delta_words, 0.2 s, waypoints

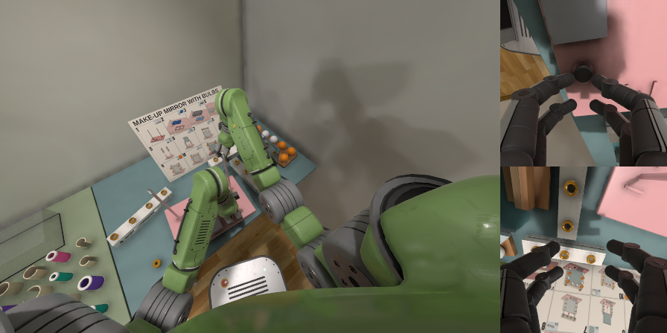R -84 534 450, -13 98 12, -62 2 -79, 55, tips 18 -36 147, 18 36 146, -18 36 146, -18 -35 146. L -65 625 226, 15 99 7, -39 -1 92, 19, tips 18 16 147, 18 -19 147, -18 -16 147, -18 16 146. Base. Camera 1469, 0 82 57, 100 0 0

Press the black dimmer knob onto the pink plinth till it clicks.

R right 0 open 1t500500500i500501500m500501500r500500500 L right 2 down 1 tipnear 3 tipleft 5 close 10t500494500i500506500m500505500r500495500 B500500500
